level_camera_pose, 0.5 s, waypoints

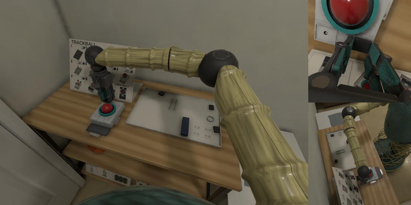R -250 514 566, -1 100 -1, -96 -1 30, 33. Base. Camera 1375, 0 70 71, 100 0 0
R438628391499600499404499530033 B500500500

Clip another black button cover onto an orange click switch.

R439625391501600500404500530048
